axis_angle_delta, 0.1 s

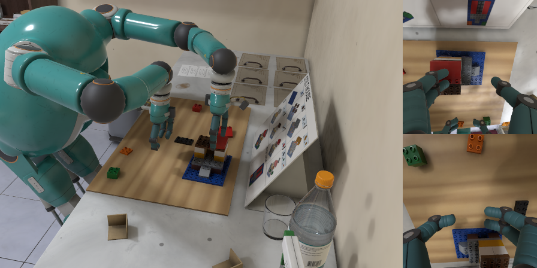R 400 -87 80, 0 -1 -100, 2 100 -1, 46, tips 0 -32 130, 12 31 131, -12 31 130. L 576 -89 134, 0 -10 -99, -1 -99 10, 77, tips 0 48 145, 12 -46 146, -12 -46 147. Base. Camera 738 -1040 739, -18 83 -52, 97 24 4

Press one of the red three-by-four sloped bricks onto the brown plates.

right position: 0.0 0.0 0.0; thumb: 0.0 0.0 0.0; index: 0.0 0.0 0.0; middle: 0.0 0.0 0.0
left position: 0.0 0.0 -1.2; rotation: 0.41 -0.91 -0.02 0.5; gripper: 7.7; thumb: 0.0 0.0 0.0; index: 0.0 -0.1 0.0; middle: 0.0 -0.1 0.0
base: 0.0 0.0 0.0
